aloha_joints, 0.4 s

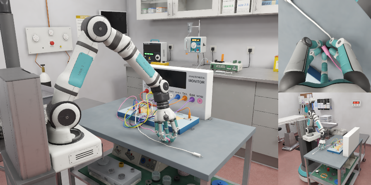R joints 9 20 118 -23 43 -79, 506 -140 20, -2 -27 -96, 4 96 -27, 28, tips 0 -22 146, 20 -7 146, 13 17 146, -13 18 146, -18 -6 146. Torso joints 602. Base. Camera -259 -909 537, 59 77 -26, 79 -61 -2
[0.163, 0.344, 2.067, -0.405, 0.742, -1.385, 0.18, 0.000, -0.022, 0.146, 0.020, -0.007, 0.146, 0.013, 0.017, 0.146, -0.013, 0.018, 0.146, -0.018, -0.006, 0.146, 0.602, 0.000, 0.000, 0.000]

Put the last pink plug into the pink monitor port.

[-0.017, 0.406, 2.078, -0.824, 0.897, -0.899, 0.17, 0.000, -0.022, 0.146, 0.020, -0.007, 0.146, 0.013, 0.017, 0.146, -0.012, 0.017, 0.146, -0.018, -0.006, 0.147, 0.602, 0.000, 0.000, 0.000]
